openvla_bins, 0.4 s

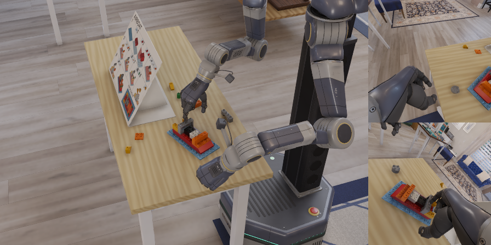R 38 -29 1608, 1 77 64, -77 41 -48, 46, tips 15 4 124, 14 88 125, 6 43 74, -10 40 66, -21 39 59. L 81 158 1337, 9 25 96, 88 -47 4, 12, tips 15 -28 124, 15 -66 125, 6 -43 74, -10 -40 66, -21 -39 60. Base. Camera 1111, -2 -75 -66

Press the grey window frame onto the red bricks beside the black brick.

128 121 122 128 128 128 127 128 128 128 128 129 129 128 128 128 128 128 128 128 128 128 128 128 128 128 128 128 32 128 128 128 128 128 128 128 128 128 128 128 128 128 128 128 128 128 128
